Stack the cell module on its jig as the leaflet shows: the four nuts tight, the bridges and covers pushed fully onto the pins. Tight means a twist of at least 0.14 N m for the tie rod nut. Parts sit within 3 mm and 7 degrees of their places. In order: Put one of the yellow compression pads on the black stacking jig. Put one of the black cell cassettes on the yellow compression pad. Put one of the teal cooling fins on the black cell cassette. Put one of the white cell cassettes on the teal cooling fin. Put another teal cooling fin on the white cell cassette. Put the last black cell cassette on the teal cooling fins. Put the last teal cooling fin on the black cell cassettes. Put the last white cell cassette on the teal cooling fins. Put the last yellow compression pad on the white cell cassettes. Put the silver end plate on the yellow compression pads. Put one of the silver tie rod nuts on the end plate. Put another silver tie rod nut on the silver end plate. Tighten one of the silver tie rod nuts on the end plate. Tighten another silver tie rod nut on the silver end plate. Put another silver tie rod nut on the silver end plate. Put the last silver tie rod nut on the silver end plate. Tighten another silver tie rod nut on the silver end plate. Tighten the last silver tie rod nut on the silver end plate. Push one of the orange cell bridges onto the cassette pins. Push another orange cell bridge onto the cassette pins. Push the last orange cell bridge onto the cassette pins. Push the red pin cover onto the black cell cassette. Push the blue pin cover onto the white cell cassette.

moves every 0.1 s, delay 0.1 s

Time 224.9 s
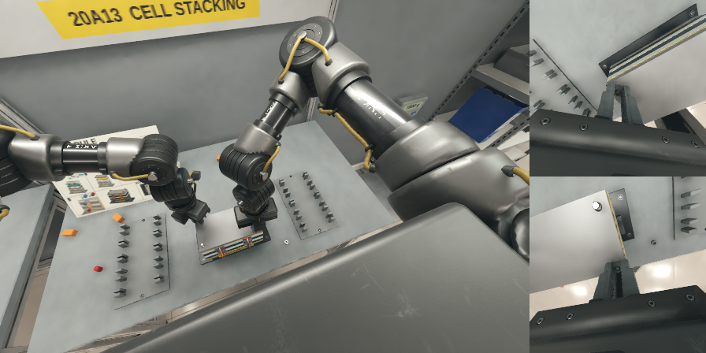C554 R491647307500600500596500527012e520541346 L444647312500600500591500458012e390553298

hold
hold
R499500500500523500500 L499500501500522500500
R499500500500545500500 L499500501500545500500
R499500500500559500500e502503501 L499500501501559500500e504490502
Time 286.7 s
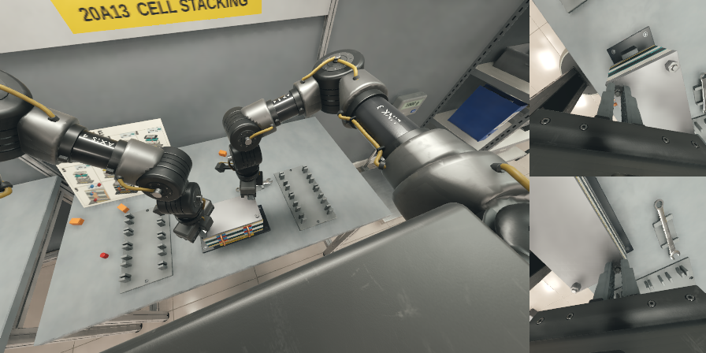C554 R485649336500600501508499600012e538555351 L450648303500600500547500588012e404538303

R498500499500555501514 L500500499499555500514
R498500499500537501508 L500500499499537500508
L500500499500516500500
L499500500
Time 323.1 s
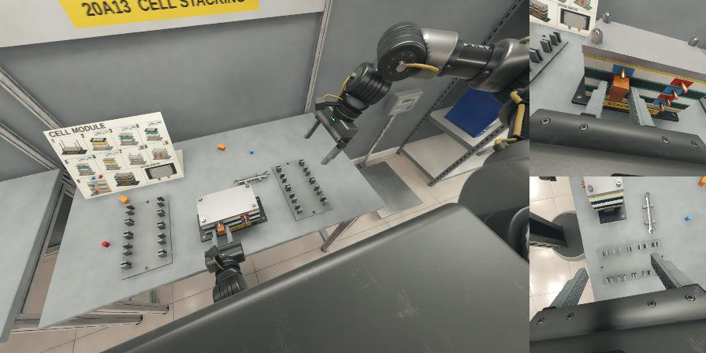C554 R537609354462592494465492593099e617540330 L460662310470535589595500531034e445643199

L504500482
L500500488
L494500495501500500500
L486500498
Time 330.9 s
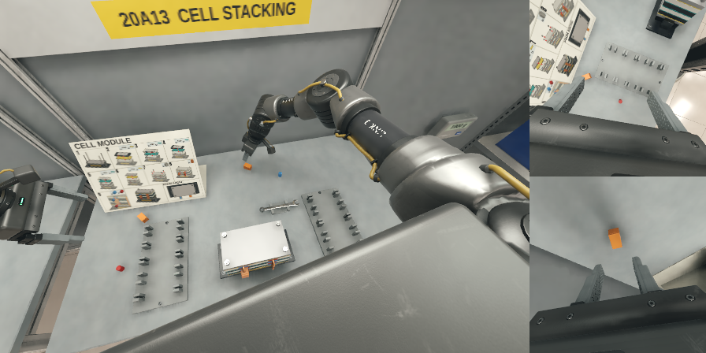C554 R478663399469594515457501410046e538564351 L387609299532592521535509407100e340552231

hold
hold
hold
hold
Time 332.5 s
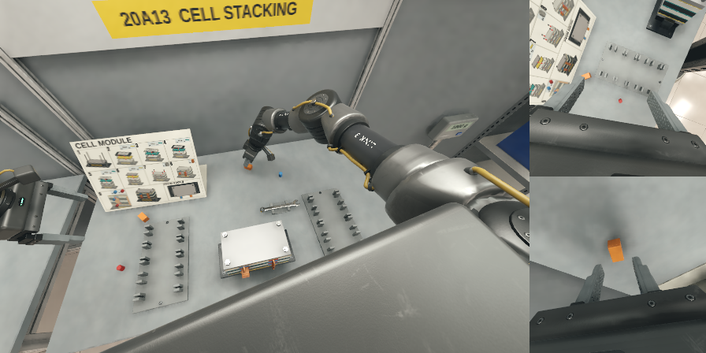C554 R479674399469594515457501410046e535574348 L387609299532592521535509407100e340552230

R499508500
R499515501499501500500
R499519502
R498520501
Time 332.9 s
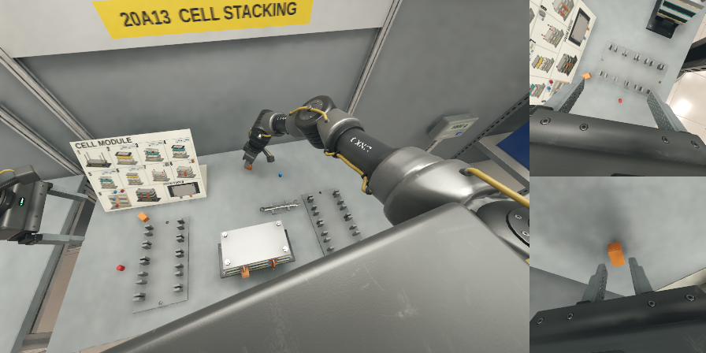C554 R478678399469594515457500410035e532577346 L387609299532592521535509407100e340552230

R499517500
R500512500
R501507501
R500504500
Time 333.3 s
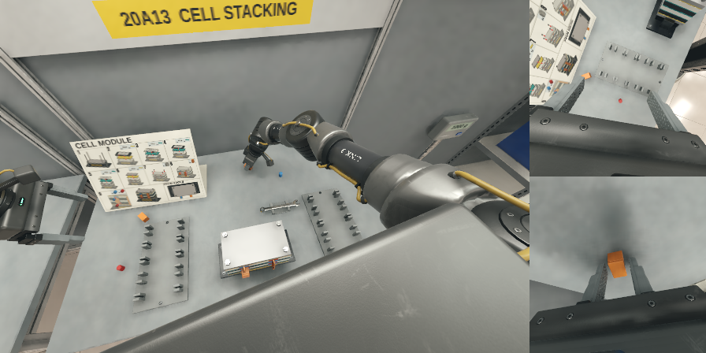C554 R478684399469594514456500410035e527584342 L387609299532592521535509407100e340552230

hold
hold
R501500500500500500465
hold
hold
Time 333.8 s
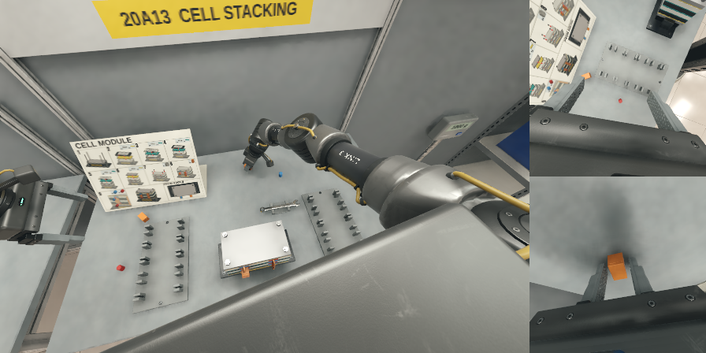C554 R478685399469594514456500410035e527586341 L387609299532592521535509407100e340552230

R500500500
hold
hold
hold
hold
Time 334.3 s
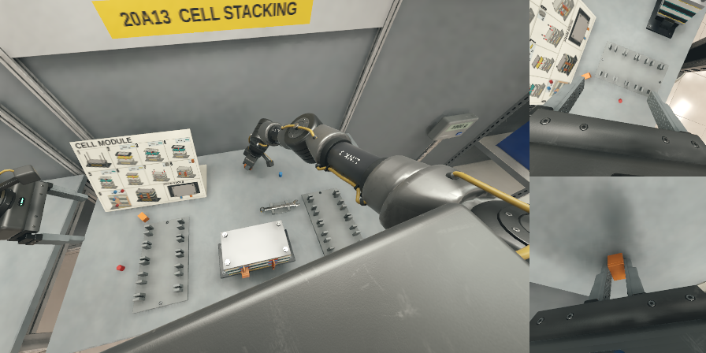C554 R478685399469594515456500410021e526586341 L387609299532592521535509407100e340552230

R500495500
R500488499
R501476497499500502500
R502466491497499505500
R503458480494499510500
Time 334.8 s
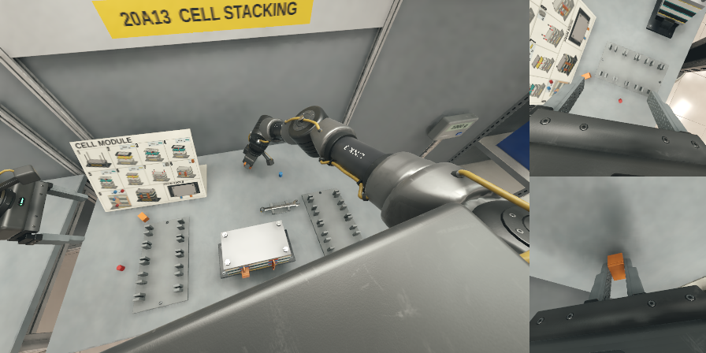C554 R478681399469594514456499410021e531581344 L387609299532592521535509407100e340552230

R504455468490499516500
R505453459487499520500
R505452456485499523500
R503453454483500524500
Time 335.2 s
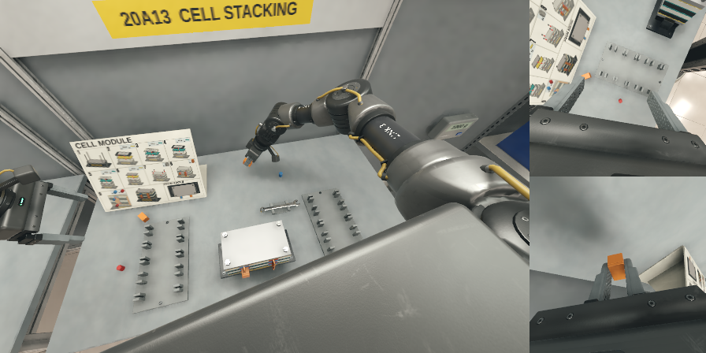C554 R479664388452588505459482411021e554569351 L387609299532592521535509407100e340552230

R502455454482502524500
R500458455480504524500
R500460456479506524500
R500462457478508524500
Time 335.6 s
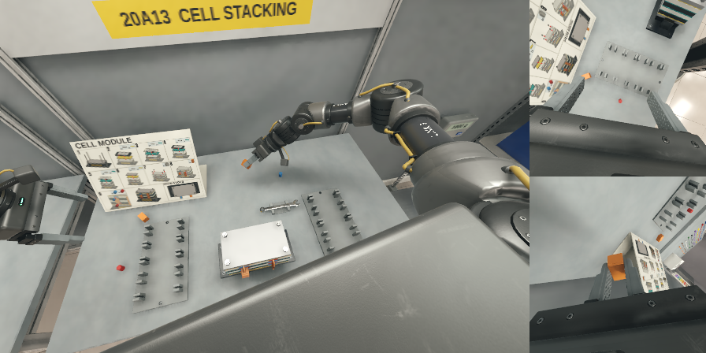C554 R480647371427568489467452419021e578569349 L387609299532592521535509407100e340552230

R500463459478509523500
R500465462477511522500
R500467467477512520500e532523477
R500470469476513519500e527523477
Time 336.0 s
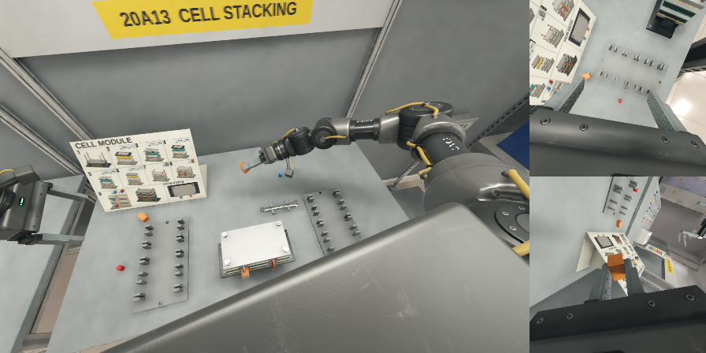C554 R479632355409539484477423441021e595578340 L387609299532592521535509407100e340552230

R500471471476513519500
R501473473476513518500
R502475475476513518500
R503478478475514517500
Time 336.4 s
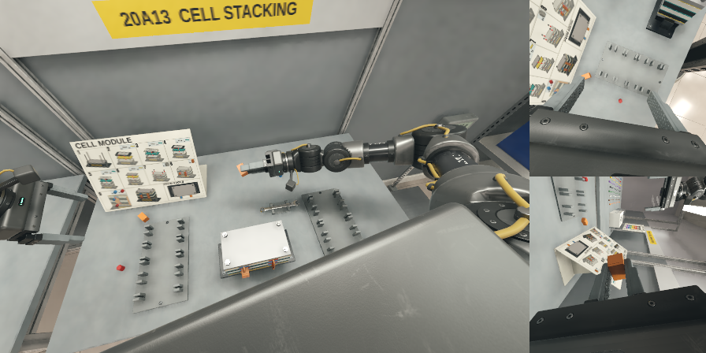C554 R479621344401512493491405471021e605586331 L387609299532592521535509407100e340552230

R503482481475515516500
R503485483475516514500
R503487483475516514500
R503489484475516513500
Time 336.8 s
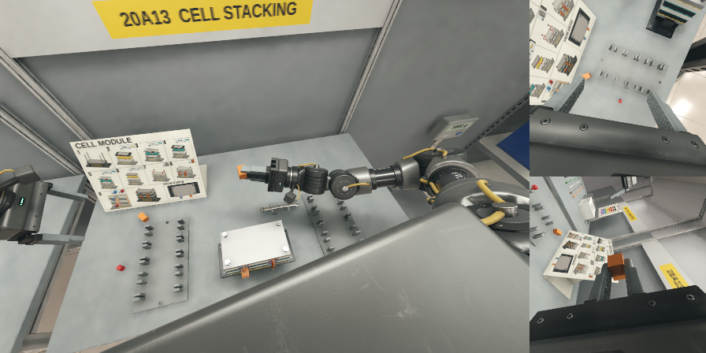C554 R480613336401491512510401503021e608597322 L387609299532592521535509407100e340552230

R503490485475515513500e492535475
R504493486475516513500e487537472
R504498486475516513500e483541468
R504502487475516512500
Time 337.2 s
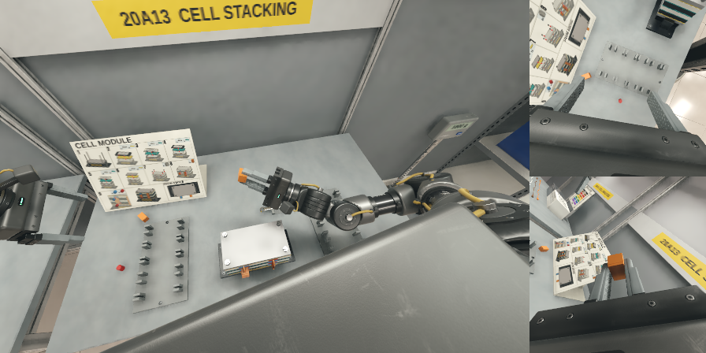C554 R482609330409482537530410532021e606610312 L387609299532592521535509407100e340552230

R504505487475517511500
R504505487475517511500
R504507486475517511500
R504510486475517511500
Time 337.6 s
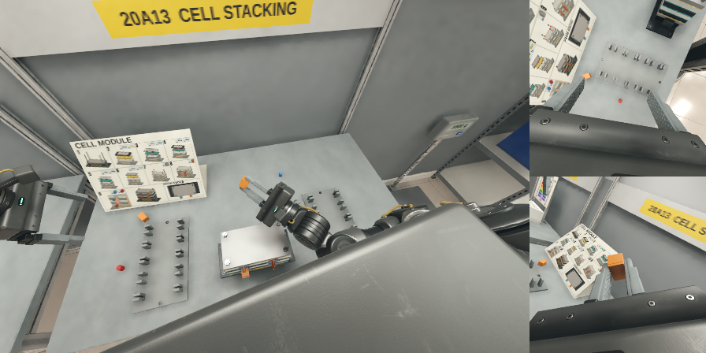C554 R483610325422486562552431550021e597627296 L387609299532592521535509407100e340552230

R503514485476517511500
R501519483475518511500e454529419
R500523482476519510500e453520409
R500527481476519510500e453510406
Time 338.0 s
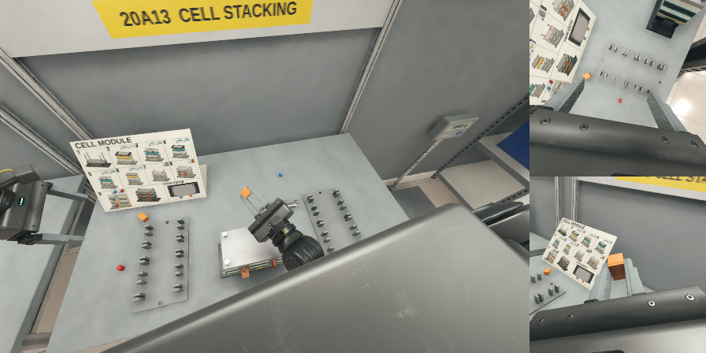C554 R485615319440499580573459554021e581641270 L387609299532592521535509407100e340552230

R501528480476518509500e455498409
R501528480476518509500e455489413
R500526482478517509500e457484428
R500520486484513507500
